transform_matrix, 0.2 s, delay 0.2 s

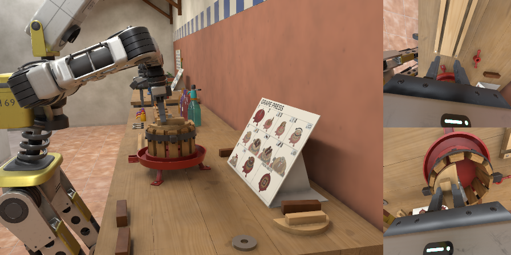R 401 43 221, 11 0 -99, -2 100 0, 23. L 349 361 233, 0 0 -100, 100 2 0, 34. Base. Camera 349 -1135 445, 13 97 -22, 99 -14 -3
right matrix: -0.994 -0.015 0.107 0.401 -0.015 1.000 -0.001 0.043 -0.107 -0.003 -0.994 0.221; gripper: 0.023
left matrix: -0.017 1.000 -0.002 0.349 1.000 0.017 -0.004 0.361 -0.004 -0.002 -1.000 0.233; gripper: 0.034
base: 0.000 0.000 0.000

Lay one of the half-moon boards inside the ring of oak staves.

right matrix: -0.994 -0.015 0.109 0.401 -0.015 1.000 -0.001 0.043 -0.109 -0.002 -0.994 0.172; gripper: 0.013
